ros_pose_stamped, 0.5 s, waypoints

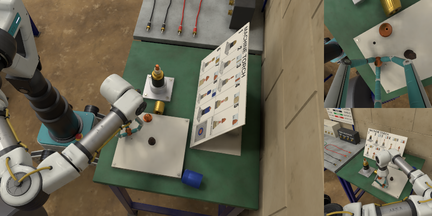R 457 -186 874, 0 0 -100, 50 -87 0, 18, tips 0 -14 199, 14 8 199, -14 8 199. Camera 670 -634 1912, -8 47 -88, 99 13 -2
pose: {position: {x: 0.4571, y: -0.1858, z: 0.8738}, orientation: {x: 0.966, y: 0.259, z: -0.001, w: 0.001}}
gripper: {position: 0.0182}
thumb: {thumb_x: 0.0000, thumb_y: -0.0144, thumb_z: 0.1987}
index: {index_x: 0.0138, index_y: 0.0077, index_z: 0.1988}
middle: {middle_x: -0.0140, middle_y: 0.0083, middle_z: 0.1990}

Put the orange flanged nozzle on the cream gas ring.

pose: {position: {x: 0.4847, y: -0.1173, z: 0.9593}, orientation: {x: 0.966, y: 0.259, z: 0.000, w: 0.001}}
gripper: {position: 0.0034}
thumb: {thumb_x: 0.0000, thumb_y: -0.0052, thumb_z: 0.1959}
index: {index_x: 0.0004, index_y: 0.0008, index_z: 0.1939}
middle: {middle_x: -0.0010, middle_y: 0.0008, middle_z: 0.1939}
